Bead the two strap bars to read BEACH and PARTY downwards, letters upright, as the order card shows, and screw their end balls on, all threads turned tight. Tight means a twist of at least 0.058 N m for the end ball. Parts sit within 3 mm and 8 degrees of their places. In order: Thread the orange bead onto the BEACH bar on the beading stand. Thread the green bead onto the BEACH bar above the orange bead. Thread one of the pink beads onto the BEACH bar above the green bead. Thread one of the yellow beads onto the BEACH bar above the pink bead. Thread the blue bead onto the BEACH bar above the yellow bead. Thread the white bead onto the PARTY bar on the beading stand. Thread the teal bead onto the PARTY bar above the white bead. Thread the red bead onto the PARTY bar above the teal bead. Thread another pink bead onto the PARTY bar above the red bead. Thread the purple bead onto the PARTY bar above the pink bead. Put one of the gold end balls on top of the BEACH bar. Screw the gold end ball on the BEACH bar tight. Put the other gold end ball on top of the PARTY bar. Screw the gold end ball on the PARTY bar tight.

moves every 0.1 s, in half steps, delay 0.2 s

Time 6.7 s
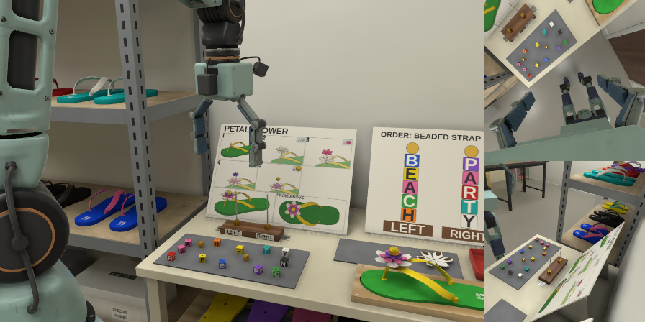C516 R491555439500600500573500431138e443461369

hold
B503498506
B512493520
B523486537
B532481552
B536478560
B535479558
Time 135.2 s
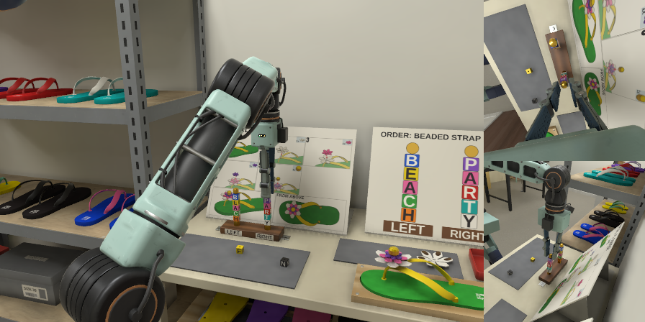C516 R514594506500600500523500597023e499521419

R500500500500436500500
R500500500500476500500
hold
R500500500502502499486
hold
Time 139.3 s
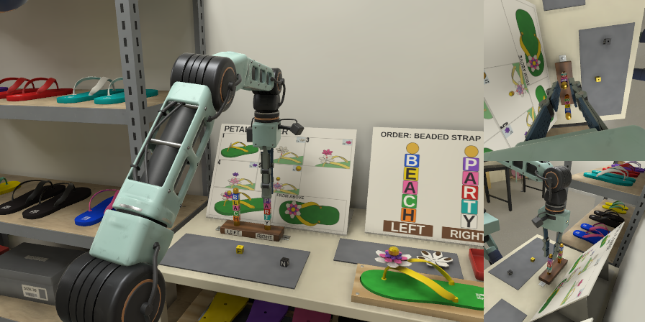C516 R514594506500600500490500401023e484516423

R500500500500388500500
R500500500500390500500
R500500500500388500500
R500500500500388500500e525506492
R500500500500388500500
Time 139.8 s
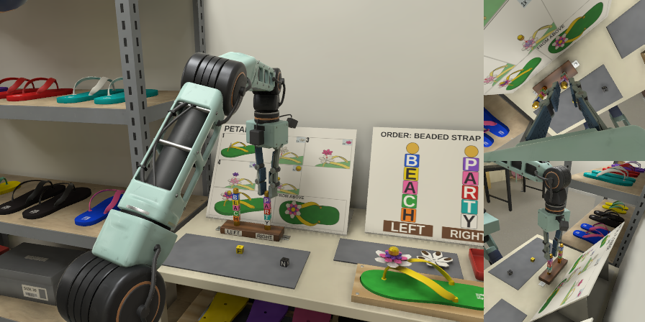C516 R514594506500600500580500441024e489517421

R502500499500390500500
R500500500500390500500
R500500500500388500500
R500500500500390500500
R500500500500390500500
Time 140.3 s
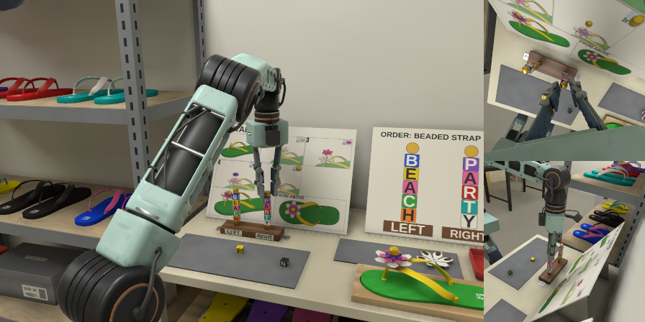C516 R514594506500600500592500540024e495519420

R500500500500388500500e524514494
R502500499500388500500
R502500499500388500500
R498500501502398499500
R498500501502436499500
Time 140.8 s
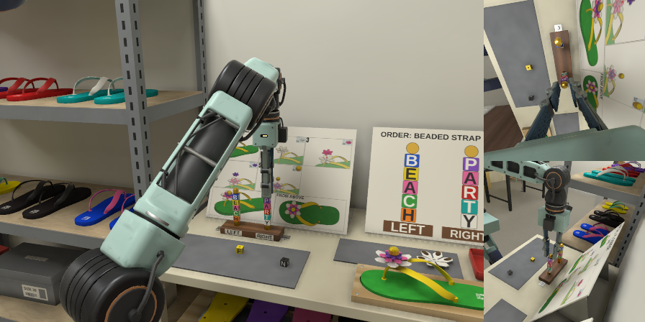C516 R515594505500600499512501599023e500522419

R500502500500476500500
hold
R500500500500500500486
R500498500500502500500
hold
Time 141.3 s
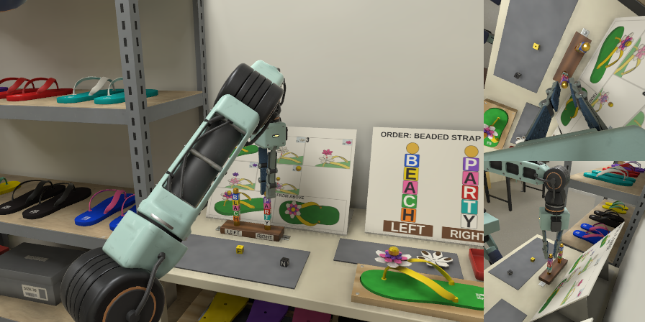C516 R514594506500600500462500593024e502523418

hold
hold
R502500499500500500494
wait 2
R499500498500546500500
R499500498500592500500
R500500500500612500500
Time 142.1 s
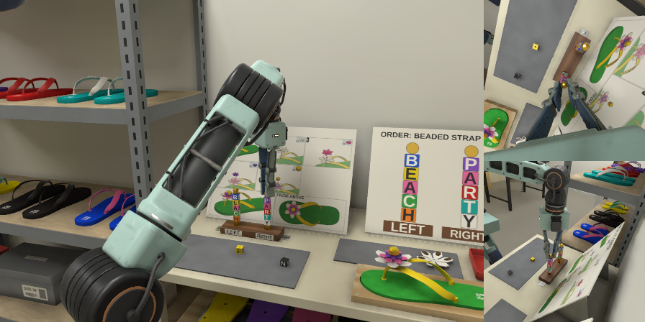C516 R514594506500600500463500593015e502523418

R500500500498612501500
R500500500498610501500e485494506
R500500500499612498500
R500500500499610498500
R500500500500612500500
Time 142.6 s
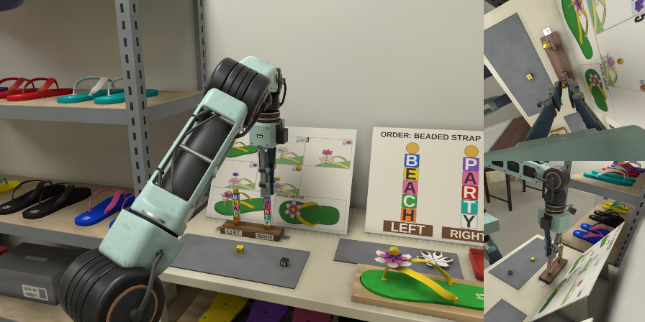C516 R514594506499600500555500583015e498520419

R500500500500610500500
R501500502500610500500
R501500502500612500500
R501500502500612500500
R501500502500610500500e488496504
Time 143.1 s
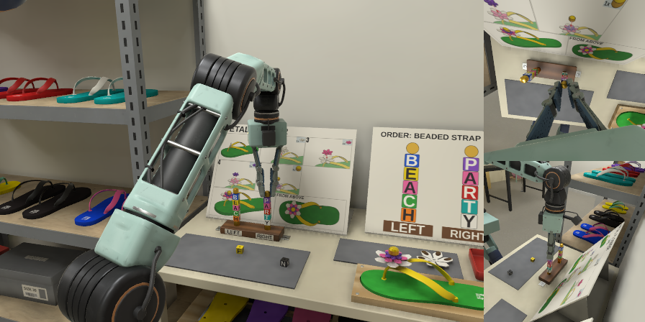C516 R514594505500600500600500496015e492518421

R502500499500608500500
R502500499500588500500
R500500500500566500500
R500500500500556500500
R500500500500554500500
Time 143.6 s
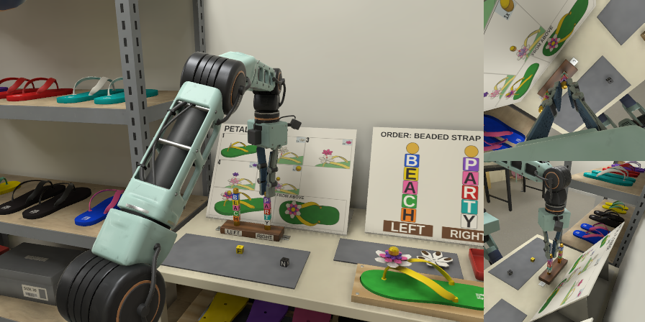C516 R514594506500600500553500415014e488516422

R500500500500554500500
R500500500500554500500
R500500500500554500500
R500500500500554500500
R500500500500554500500
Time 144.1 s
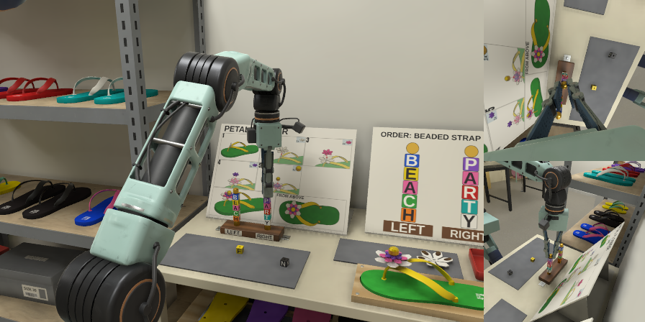C516 R514594506500600500504500400014e485516423

R500500500500552500500
R500500500500538500500
R500500500499526498500
R500500500500520500500
R500500500500518500500
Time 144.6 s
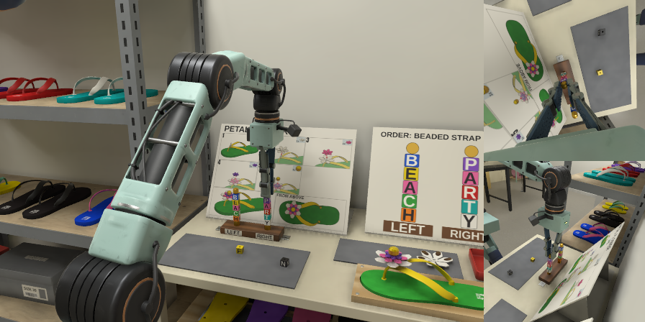C516 R514594506500600500459500409014e483515424

R500500500500494500500
hold
hold
hold
hold
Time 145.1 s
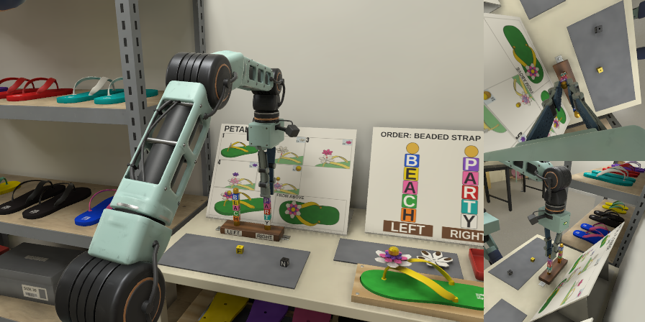C516 R514594506500600500454500411014e482515424

R500500500500524500500
R500500500500546500500
R500500500500550500500
R500500500500542500500
R500500500500526500500
hold
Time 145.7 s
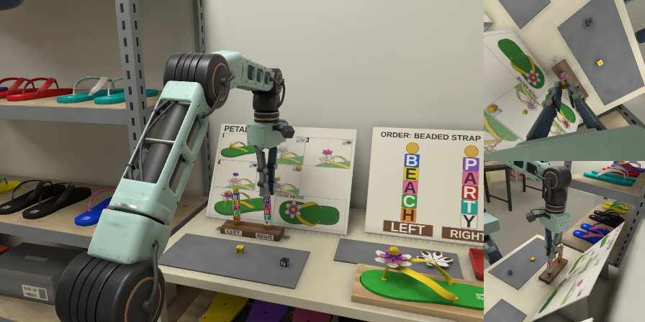C516 R514594506500600500433500425015e481515424

hold
R500500500500500500511
hold
hold
hold
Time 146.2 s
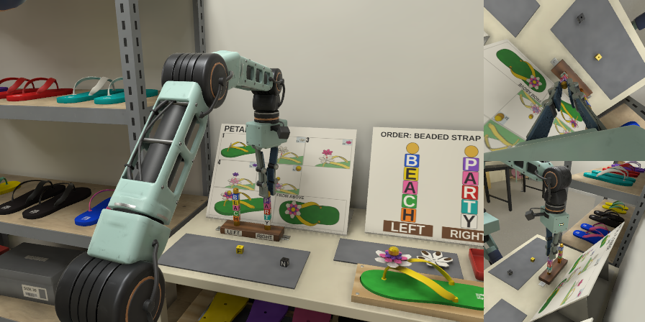C516 R514594506500600500425500433015e480515425

R500498500
R500490500500496500500
R499478498500492500500
R499460494500484500500
R494446485500476500500
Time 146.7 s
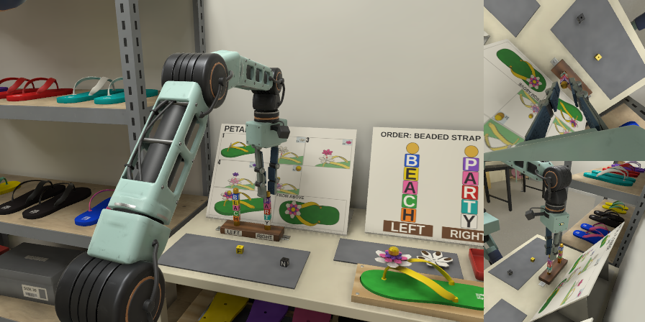C516 R514593506500600500426500432026e480515425

R485446463500470500500
R476454440500468500500
R472460429500466500500
R472462427498466501500
R474466432498470501500
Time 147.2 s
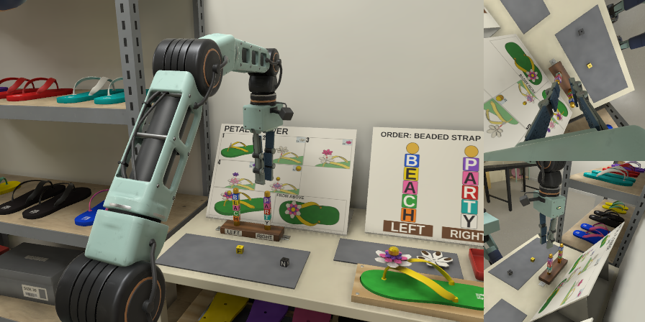C516 R511581498500600500443501418026e478508416

R478470439498474501500
R484478456498480501500
R489486474498488501500
R495494489
hold
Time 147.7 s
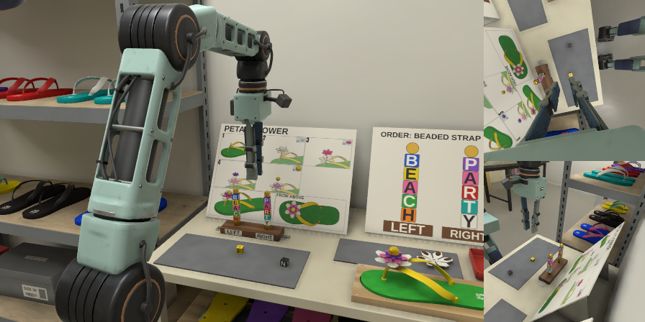C516 R505572481500600501466501406026e471498399

hold
hold
hold
hold
hold
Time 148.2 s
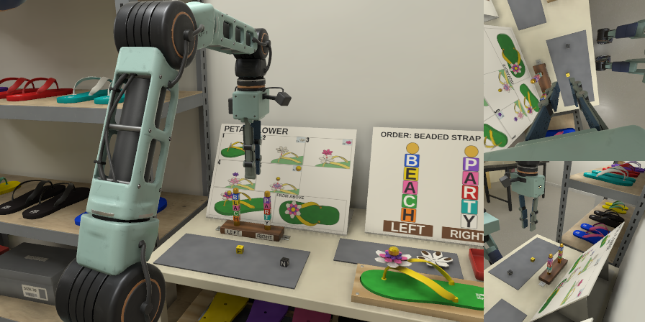C516 R505572480500600500468500405026e471497398

hold
hold
hold
hold
hold
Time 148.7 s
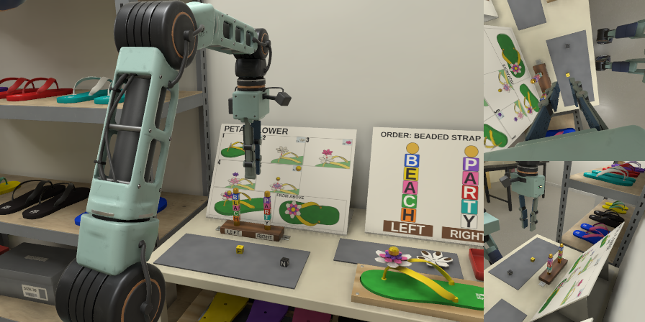C516 R505572480500600500468500405026e471497398

hold
hold
hold
hold
hold
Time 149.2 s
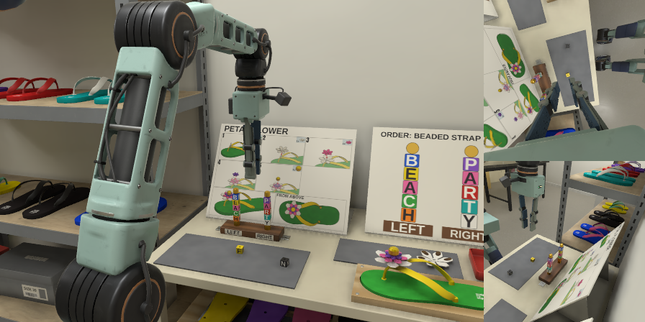C516 R505572480500600500468500405026e471497398

done
